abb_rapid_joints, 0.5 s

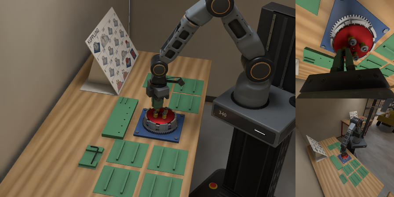R joints 48 30 120 1 31 152, 317 -285 95, 0 1 -100, 34 94 1, 9. Torso joints 591. Base. Camera 1421 600 1088, -63 -54 -56, -67 74 4
MoveAbsJ [48.1,29.8,120.3,0.5,30.6,151.6], vmax, fine, tool0;
g_MoveTo 8.5;
Set_torso [591.4];
Set_base [0.0,0.0,0.0];

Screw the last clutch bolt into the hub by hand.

MoveAbsJ [48.0,29.8,120.5,0.2,30.1,168.0], vmax, fine, tool0;
g_MoveTo 23.5;
Set_base [-0.1,0.0,0.0];
